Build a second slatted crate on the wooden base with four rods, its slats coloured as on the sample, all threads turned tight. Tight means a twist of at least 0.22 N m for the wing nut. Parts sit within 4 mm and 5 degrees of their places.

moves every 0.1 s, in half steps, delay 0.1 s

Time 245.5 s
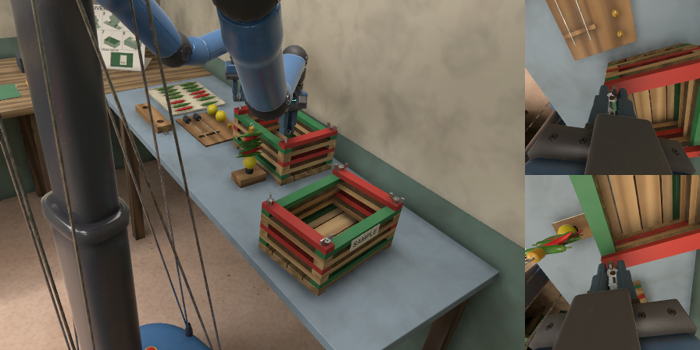C534 R526665562500600499588500547017e506603484 L487664617500600500599500514017e443600550

hold
hold
L501500498
R500502497 L501502496
R499504492 L504504493
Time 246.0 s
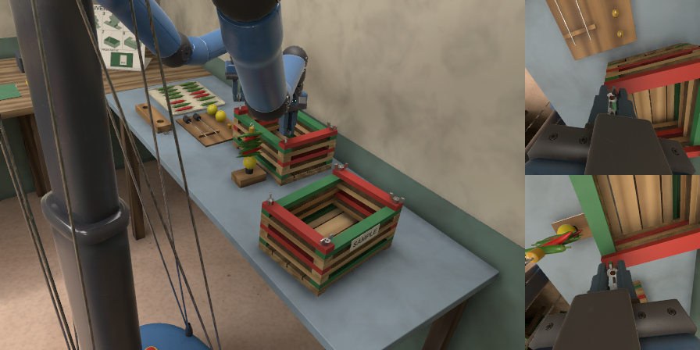C534 R526665561500600500589500546017e506603484 L487664617500600500599500514017e444600550

R499504489 L505504491
R501504490 L505504491
R501504493502498501500 L505506491
R498506496502494501500 L504508495500496500500
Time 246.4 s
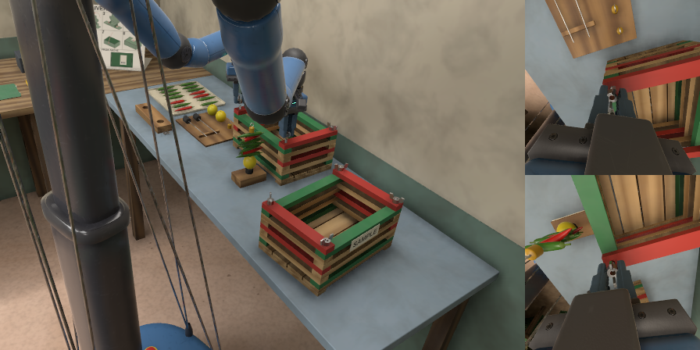C534 R526666560500600500589500546017e506605482 L488666615500600500599500514017e444601549

R498510499500490500500 L500508500500488500500
R500510500498480499500 L499506502500478500500
R500506500500470500500 L500506500500470500500
R498504499500464500500 L500506500501466498500
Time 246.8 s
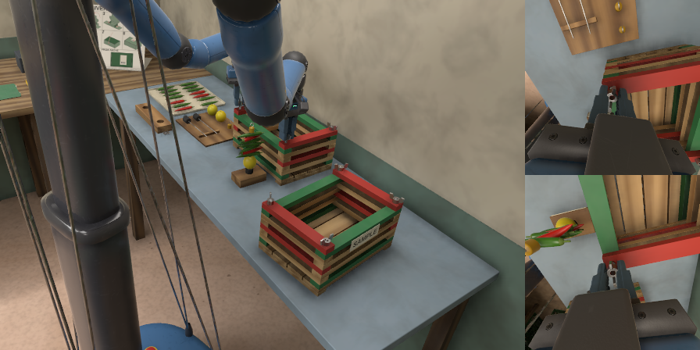C534 R526668559500600500584500554017e506605482 L489668615500600500597500524017e444601549

R498504499500464500500 L498504499501464498500
R500504500500464500500 L498504499500464500500
R500506500500466500500 L500504500500466500500
R500506500500480500500 L500506500500480500500
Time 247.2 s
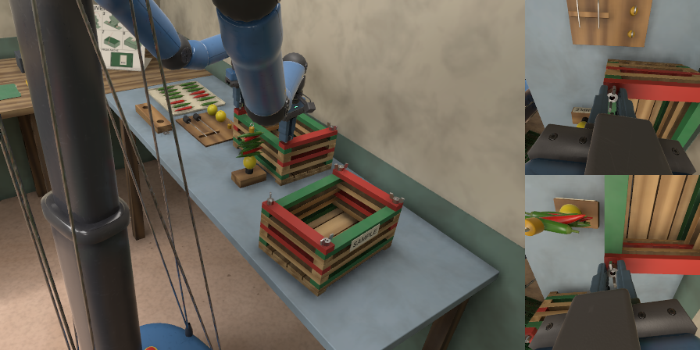C534 R526669559500600500566500575017e506605482 L488669615500600500587500549017e444601549

R500504500 L500506500
R500502500
L500502500500500500500
hold
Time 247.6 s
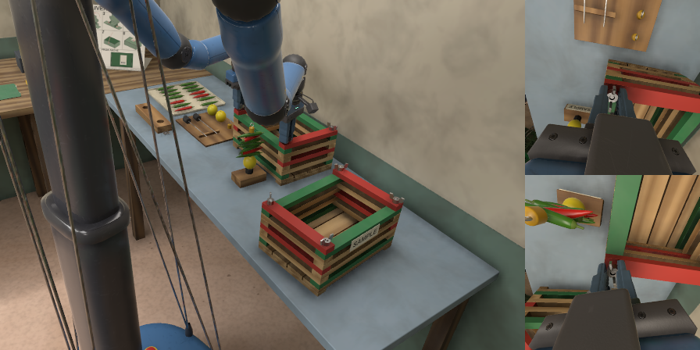C534 R526670559500600500559500581017e506605482 L488670615500600500582500557017e444601549

hold
R500502500500546500500 L500502500500544500500
R500502500500590500500 L500502500500590500500
R500502500500604500500 L500502500500606500500
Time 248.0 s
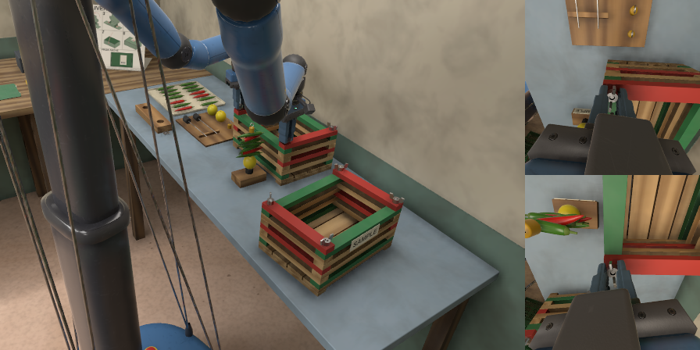C534 R526670559500600500576500565017e506605482 L488670615500600500593500536017e444601549

R500502500500606500500 L500502500500606500500
R501502498500608500500 L500502500500606500500
R501502498500608500500 L500502500500606500500
R501502498500606500500 L500502500500606500500
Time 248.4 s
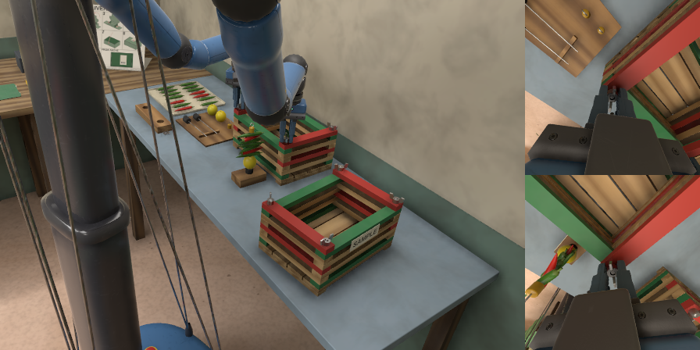C534 R526670559500600500599500490017e506605482 L489670615500600500591500458017e444601549

R501502498500606500500 L500502500502606501500
R501502498498606499500 L500502500502606501500
R500502497498606499500 L500502500500608500500
R500502497500606500500 L500502500500606500500
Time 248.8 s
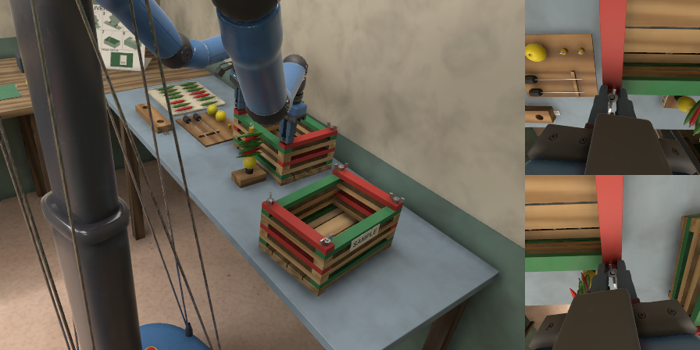C534 R526670559500600500561500420017e506605482 L489670615500600500531500405017e444601549

R500502497500604500500 L500502500500606500500
R500502497498604499500 L500502500500606500500
R498502499500606500500 L500502500500606500500
R498502499500606500500 L500502500500606500500
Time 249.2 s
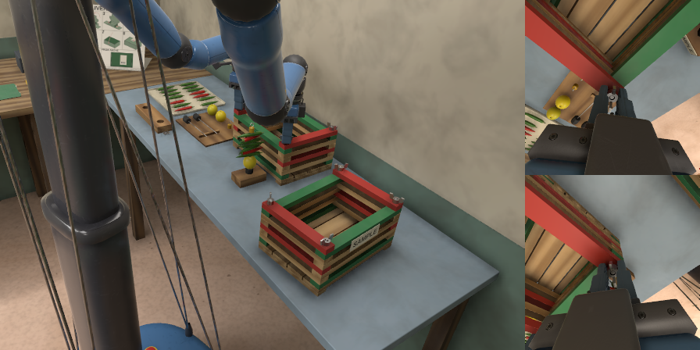C534 R527670559500600500484500401017e506605482 L489670615500600500452500412017e444601549

R498502499499606502500 L500502500500606500500
R498502499500606500500 L500502500500606500500
R498502499500604500500 L500502500500606500500
R498502499499604502500 L500502500500604500500
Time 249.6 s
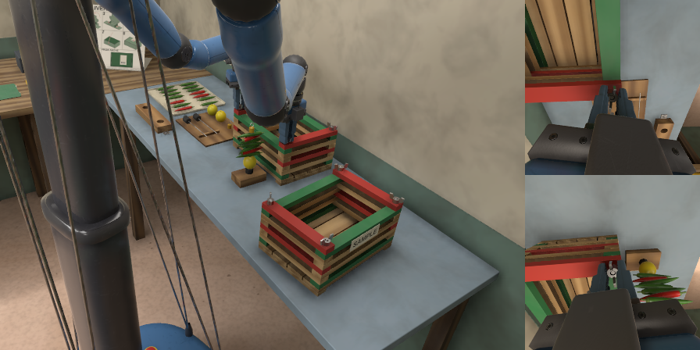C534 R526670559500600500417500444017e506605482 L489670615500600500403500474017e444601549

R498502499499598502533 L500502500500598500533
R498502499500562500500 L500502500500564500500
R498502499500524500500 L501502498500524500500
hold
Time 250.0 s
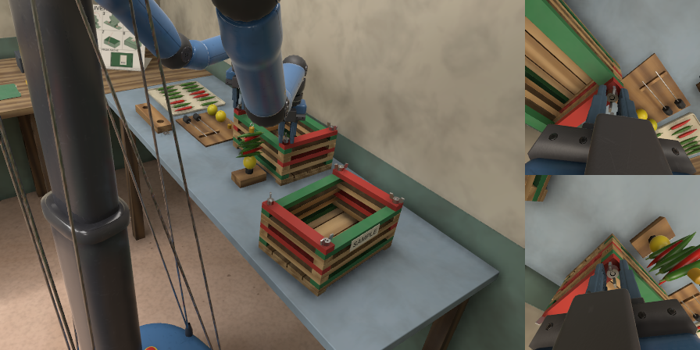C534 R526670558500600500400500498031e506606481 L489670615500600500405500532028e444601549

L500498500
R500498500500500500500
hold
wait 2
R500500500500452500500 L500500500500456500500
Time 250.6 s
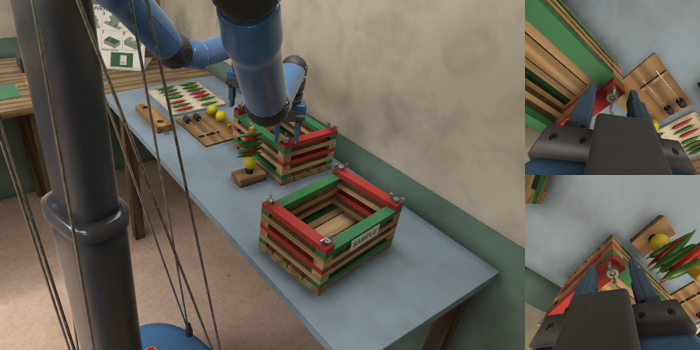C534 R526670559500600500400500499050e506606482 L489670614500600500405500532050e444601549

R500500500500402500500 L500500500500410500500
R500498500500386500500 L500498500500396500500
R500498500500386500500 L500498500500394500500
R500498500500386500500 L500498500500394500500
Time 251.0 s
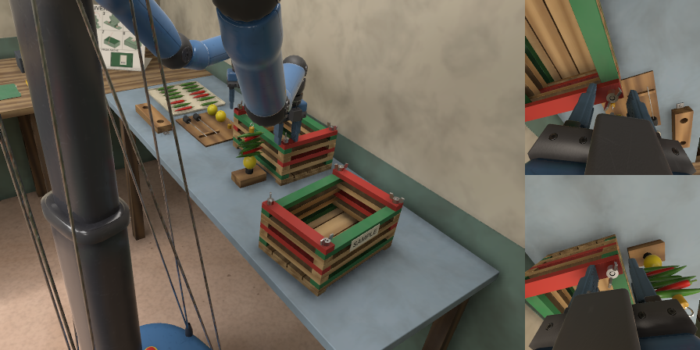C534 R526670559500600500417500444050e506605482 L489670615500600500402500479050e444601549

R500500500500384500500 L500500500500394500500
R500500500500384500500 L500500500500394500500
R500498500500386500500 L498498499500394500500
R500498500500386500500 L498498499500394500500
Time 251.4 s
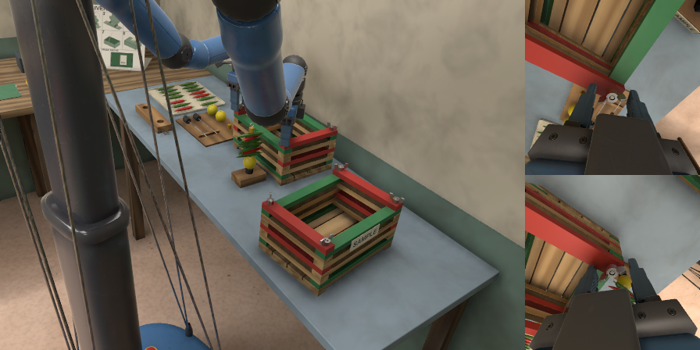C534 R526670559500600500492500400050e506605482 L489670615500600500449500414050e444601549

R500500500499384502500 L500500500500394500500
R500500500499384502500 L500500500500394500500
R500498500500386500500 L500498500500396500500
R500498500502386501500 L500498500500394500500
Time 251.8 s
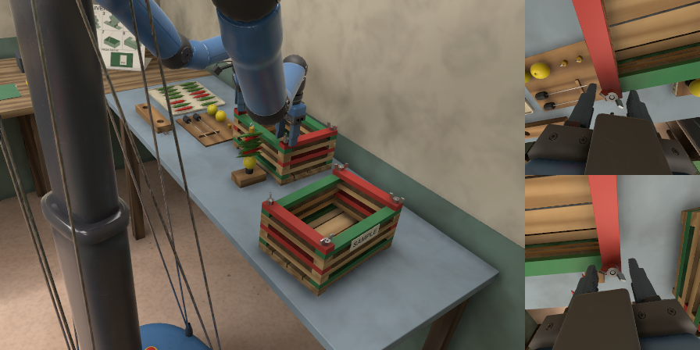C534 R526670559500600499572500431050e506605482 L489670615500600500528500404050e444601549

R500500500500386500500 L500498500500394500500
R500500500500386500500 L500498500500394500500
R500498500500384500500 L500500500500402500460
R500498500500384500500 L500500500500442500460
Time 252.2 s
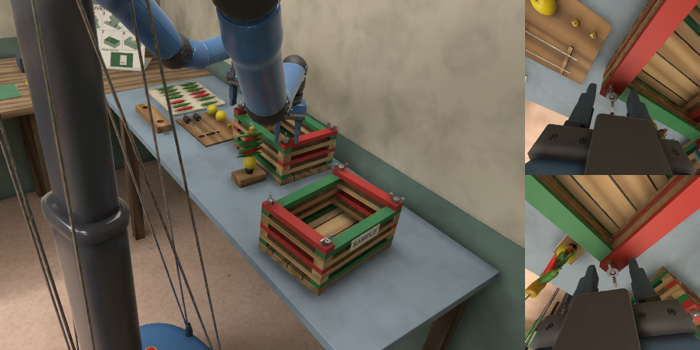C534 R526670559500600500599500511050e506605482 L489670615500600500589500455050e444601549

R498500499500386500500 L498500499500484500460
R500500500500386500500
R500500500500386500500 L500498500500510500460
R500498500500386500500 L500498500500548500471
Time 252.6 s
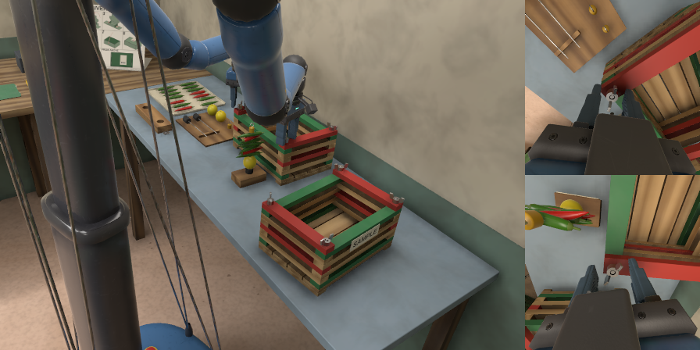C534 R526670559500600500554500584050e506605482 L489670615500600500598500478028e444601549

R500498500500384500500 L500498500500586500500
R500498500500384500500 L500500500500602500500
R500500500500394500460 L500500500500604500500
R500500500500436500460 L500500500500604500500
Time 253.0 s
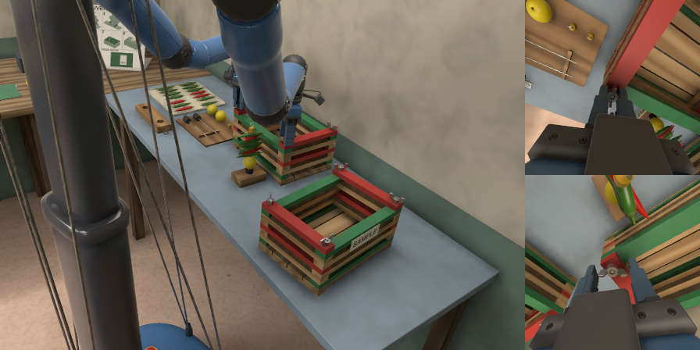C534 R526670559500600500469500595050e506605482 L489670615500600500572500430017e444601549

R500500500500482500460 L500500500500604500500
L500500500500604500500
R500500500500512500500 L500500500500604500500
R500500500500552500461 L500500500500606500500
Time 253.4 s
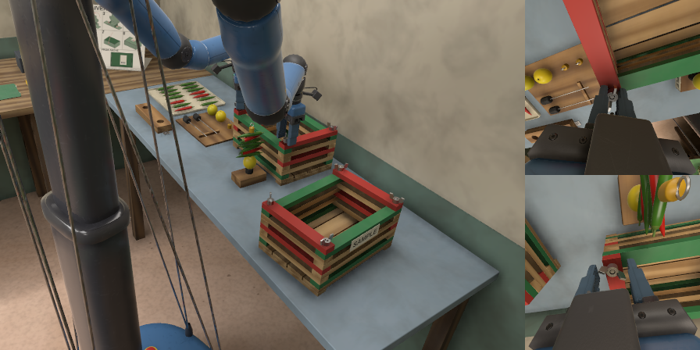C534 R526670559500600500444501583039e506605482 L489670615500600500500500400017e444601549

R498500499500592500500 L500500500500606500500
R500498500500610500500 L500500500500604500500
R500498500500614500500 L500500500500604500500
R500498500500614500500 L500500500500604500500
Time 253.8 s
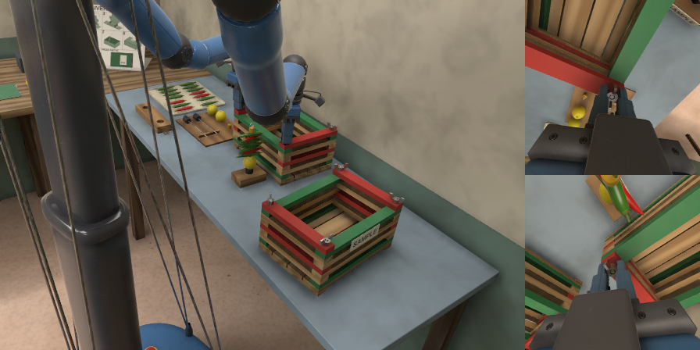C534 R526670559500600499500501600016e506605482 L489670615500600500428500431017e444601549

R500498500500614500500 L500500500502604501500
R499498502500614500500 L500500500500604500500
R499498502500614500500 L500500500500598500533
R500498503500614500500 L500500500500562500500
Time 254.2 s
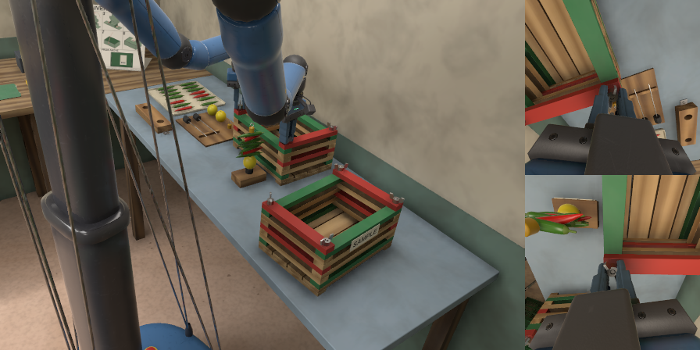C534 R526670559500600499577501564016e506605482 L489670615500600500400500504017e444601549

R502498501500614500500 L500500500500524500500
R502498501498614499500
R502498501498614499500
R502498501501614498500
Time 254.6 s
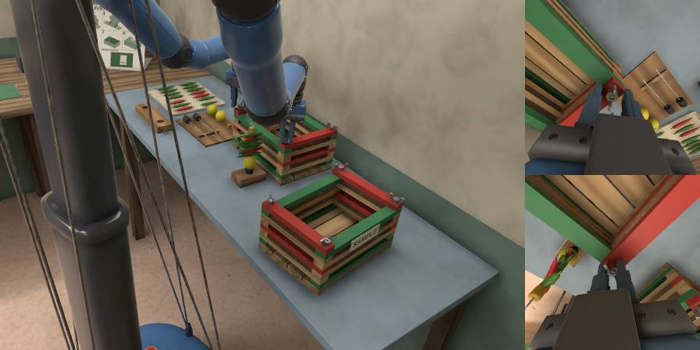C534 R526670559499600499598500481016e506605482 L489670615500600500405500532041e444601549

R502498501501614498500
R502500501498614499500
R502500501498614499500
R502498501500614497500
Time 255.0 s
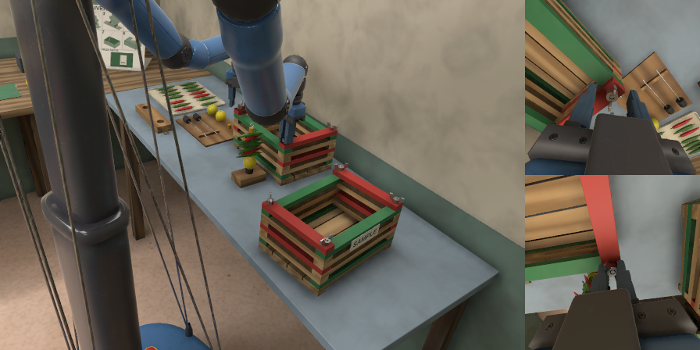C534 R526670559499600500548500412016e506605482 L489670615500600500405500532050e444601549

R502498501500614497500
R503500500498614499500
R503500500500614500500 L500498500
R503500500500614500500
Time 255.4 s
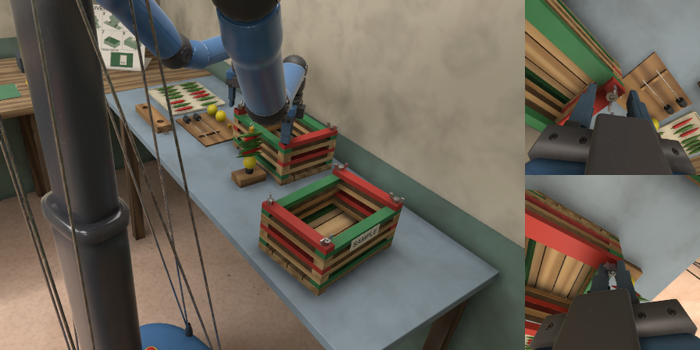C534 R526670559500600500464499407016e506605482 L489670615500600500405500532050e444601549

R503500500498614499500
R503500500498614499500
R501500498498606499534
R501498498498568499500
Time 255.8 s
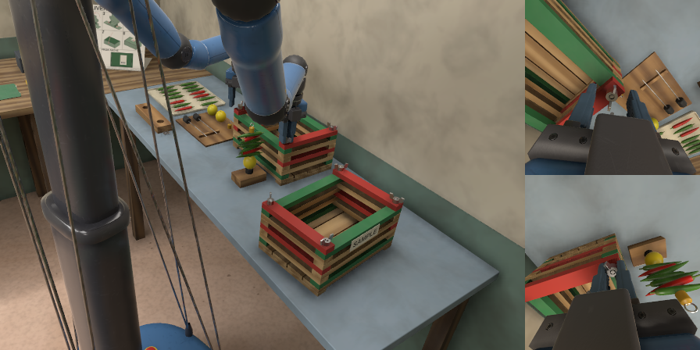C534 R526670559500600500405499469016e506605482 L488670615500600500405500532050e444601549

R501498498498526499500
R500500500500506500500
hold
hold
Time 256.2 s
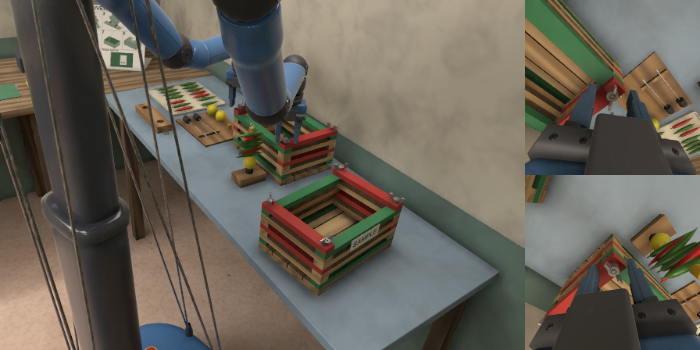C534 R527670559500600500400500500050e506605482 L489670615500600500405500532050e444601549

hold
hold
hold
R500498500500452500500 L500500500500456500500
R500498500500402500500 L500500500500410500500
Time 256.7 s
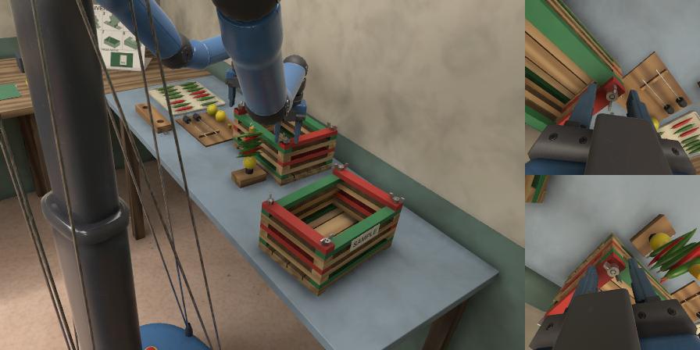C534 R526670559500600500400500494050e506605482 L489670615500600500404500527050e444601549

R498500499500388500500 L498498499500396500500
R498500499500386500500 L498498499500394500500
R500500500500386500500 L500500500500394500500
R500498500502386501500 L500500500500394500500
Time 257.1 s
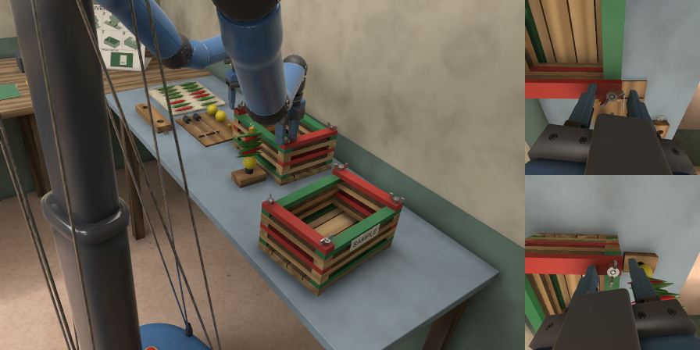C534 R526670559500600499440500420050e506605482 L488670615500600500413500450050e444601549

R500498500502386501500 L500498500500394500500
R501500498500386500500 L501498498500394500500
R501500498500386500500 L501500498500394500500
R498500499500386500500 L498500499500394500500
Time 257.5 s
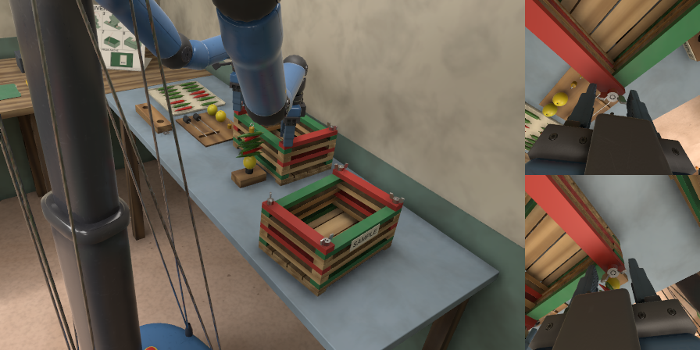C534 R526670559500600500523500403050e506605482 L489670615500600500477500403050e444601549

R498500499500386500500 L498498499500396500500
R500498500500386500500 L500500500500394500500
R500498500500386500500 L500500500500394500500
R500500500500386500500 L500498500500394500500
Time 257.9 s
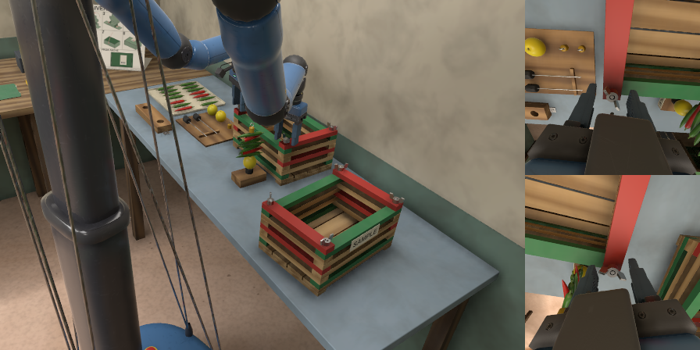C534 R526670559500600500590500456050e506605482 L489670615500600500556500417050e444601549

R500500500500386500500 L500498500500394500500
R500498500500386500500 L500500500500402500460
R498498499500386500500 L498500499500442500460
R498500499500386500500 L498498499500484500460
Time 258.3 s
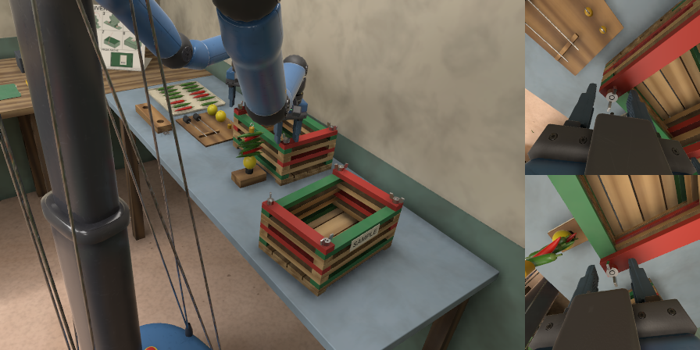C534 R526670559500600500591500541050e506605482 L489670615500600500597500476050e444601549

R500500500500386500500
R500500500500386500500 L500500500500510500460
R500500500500386500500 L500500500500548500469
R500500500500386500500 L500500500500586500500
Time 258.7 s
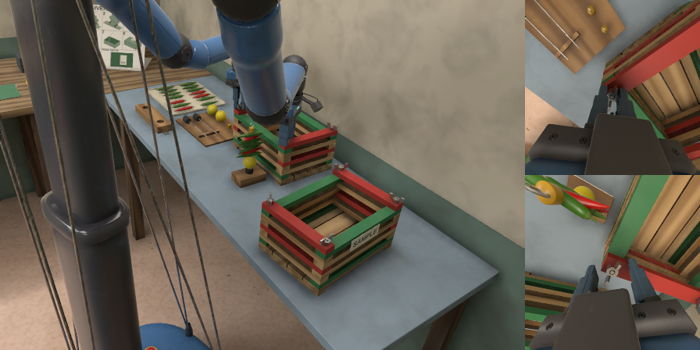C534 R526670559500600500526500597050e506605482 L489670615500600500596500470017e444601549

R500498500500386500500 L500500500500602500500
R500498500500386500500 L500500500500604500500
R500500500500386500500 L500500500500604500500
R500500500502394501460 L500500500500604500500
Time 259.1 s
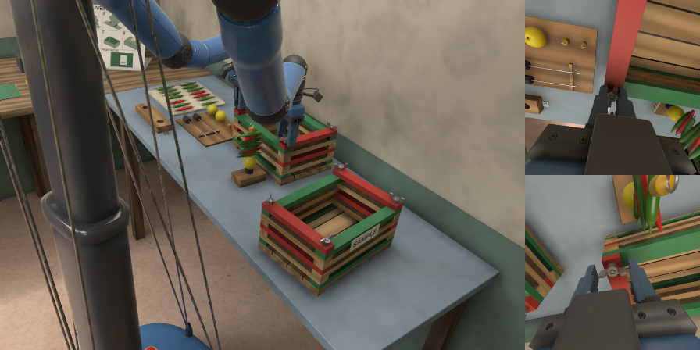C534 R526670559500600500442501582050e506605482 L489670615500600500548500412017e444601549

R498500499502436501460 L500500500500604500500
R500500500500482500460 L500500500500604500500
L500500500500606500500
R500498500500512500500 L500500500500604500500
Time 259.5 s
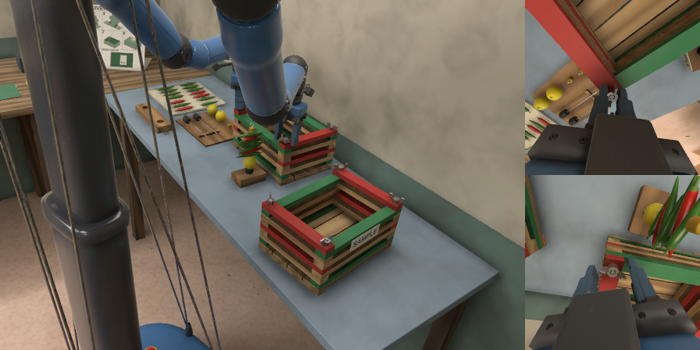C534 R526670559500600500416500554044e506605482 L489670615500600500470500405017e444601549

R500498500500552500462 L500500500500604500500
R501500498500594500500 L500500500500604500500
R500500500500610500500 L500500500500604500500
R500500500500612500500 L500500500500606500500
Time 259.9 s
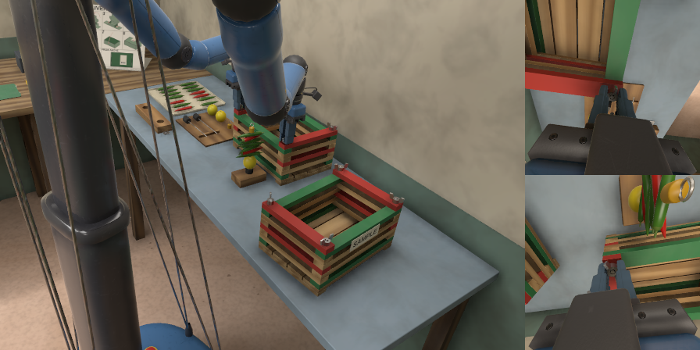C534 R526670559500600500451500587016e506605482 L489670615500600500411500455017e444601549

R500500500500614500500 L500500500500606500500
R500500500500614500500 L500500500500598500533
R499500502500612500500 L500500500500560500500
R499500502500612500500 L500500500500524500500
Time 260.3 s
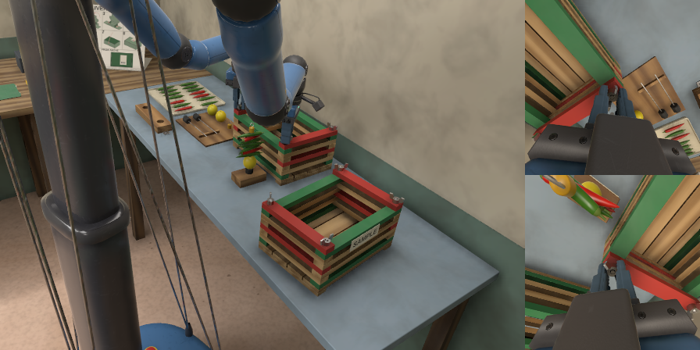C534 R526670559500600500535500594016e506605482 L489670615500600500404500527017e444601549

R499500502500614500500
R499500502500614500500
R500500503500614500500
R500500503500612500500
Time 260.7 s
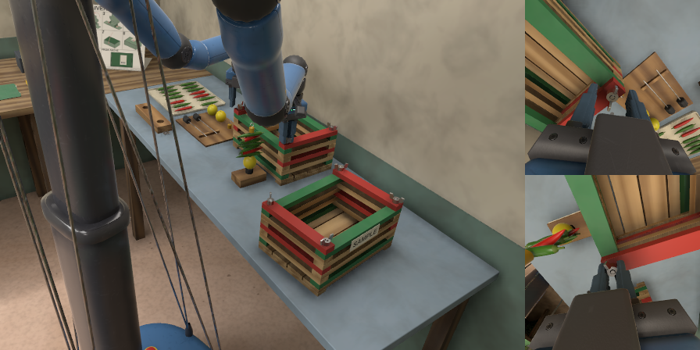C534 R526670559500600500594500533016e506605482 L489670615500600500406500533050e444601549

R500500503500612500500
R502500501500614500500
R502500501500614500500
R502500501500612500500
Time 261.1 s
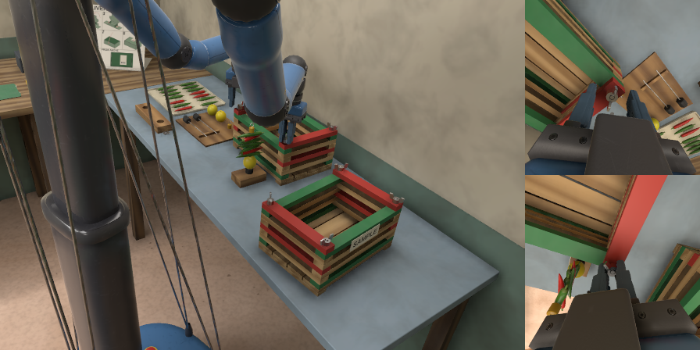C534 R526670559500600500586500449016e506605482 L488670615500600500405500533050e444601549

R502500501500614500500
R502500501500614500500
R502500501500612500500
R502500501500614500500
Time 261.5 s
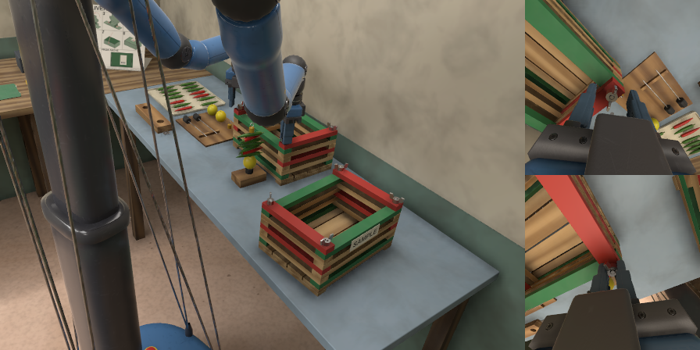C534 R526670559500600500516500401016e506605482 L488670615500600500405500533050e444601549

R502500501500614500500
R502500501500614500500
R503500500500614500500
R503500500500612500500
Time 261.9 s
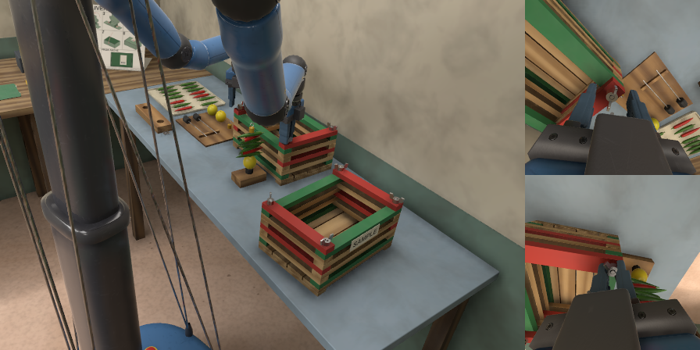C534 R526670559500600500435500424016e506605482 L489670615500600500405500533050e444601549

R503500500500612500500
R501500498500606500534
R501500498500568500500
R500500500500526500500
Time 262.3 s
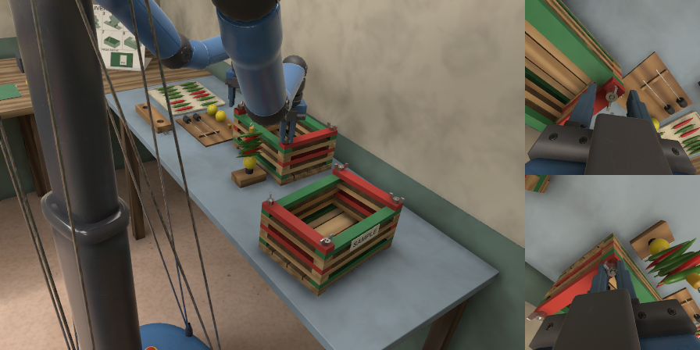C534 R526670559500600500400500494017e506605482 L489670615500600500405500533050e444601549

R500500500
hold
hold
hold
hold
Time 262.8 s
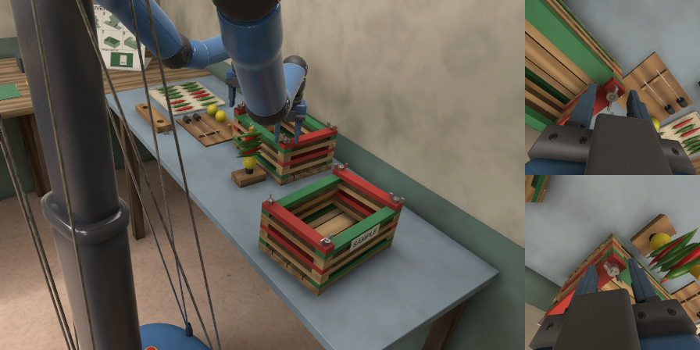C534 R526671559500600500400500499050e506605482 L489670615500600500405500533050e444601549

R500500500500452500500 L500498500500454500500
R500500500500402500500 L500498500500408500500
R500498500500388500500 L500500500500396500500
R498498499500386500500 L500500500500396500500
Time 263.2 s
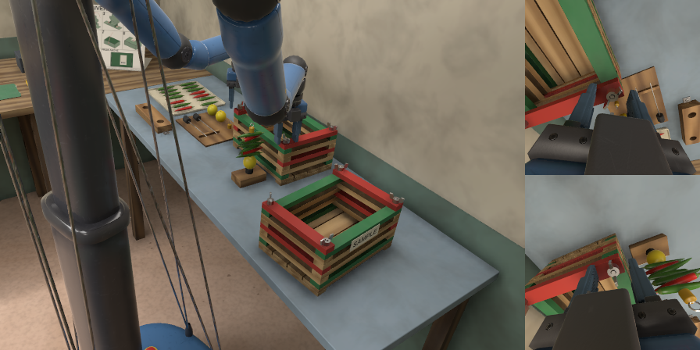C534 R526671559500600500412500453050e506605482 L489670615500600500401500488050e444601549

R498498499500386500500 L500498500500394500500
R500500500500386500500 L500498500500394500500
R500500500500386500500 L498500499500394500500
R501500498499386502500 L498500499500394500500
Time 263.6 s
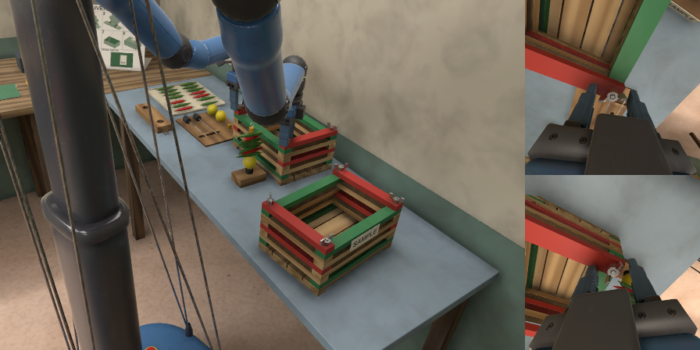C534 R526671559500600500480500402050e506605482 L489670615500600500440500420050e444601549

R501500498499386502500 L500500500500394500500
R500498500500386500500 L500498500500394500500
R500498500500386500500 L500498500500394500500
R498500499500386500500 L500500500500394500500
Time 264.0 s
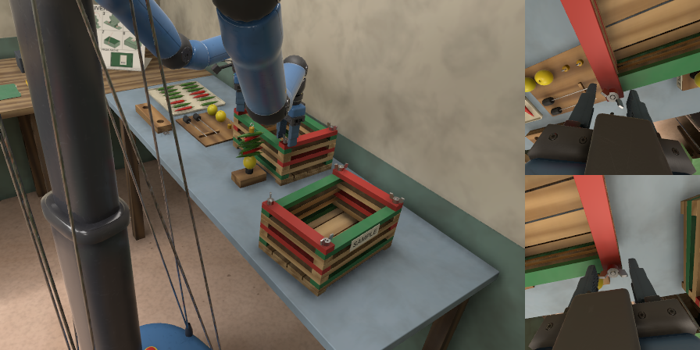C534 R526671559500600500562500422050e506605482 L489670615500600500518500402050e444601549

R498500499502386501500 L500500500500394500500
R500500500500386500500 L500500497500394500500
R500498500500386500500 L500498497500394500500
R500498500500386500500 L500498500500402500460
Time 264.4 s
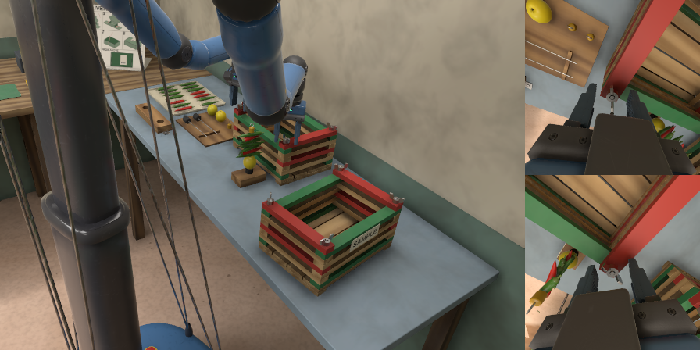C534 R526671559500600500600500498050e506605482 L489670615500600500584500446050e444601549

R500500500500386500500 L500500500500442500460
R500500500500386500500 L500500500500484500460
R500498500500386500500 L500500500500500500460
R498498499500386500500 L500498500500510500469
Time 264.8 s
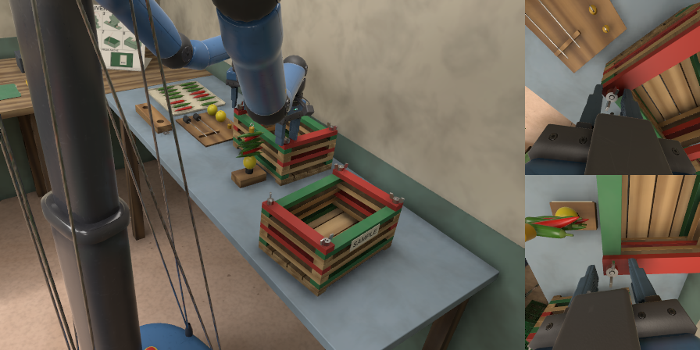C534 R526671559500600500565500576050e506605482 L489670615499600500598501479024e444601549

R498500499500386500500 L498498499500548500500
R500500500500386500500 L498498499500586500500
R500500500500386500500 L498498499500602500500
R498498499502386501500 L498498499500604500500
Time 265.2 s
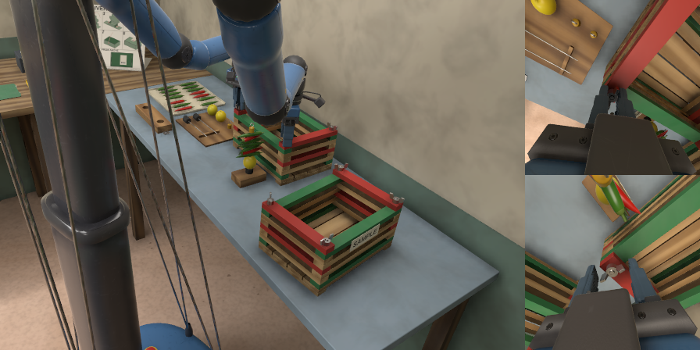C534 R526671559500600500483500599050e506605482 L489670615500600500579501438016e444601549

R498498499502386501500 L498498499500604500500
R501500498500394500460 L498498499500604500500
R500500500500436500460 L500498500500604500500
R498498499500482500460 L500498500500606500500
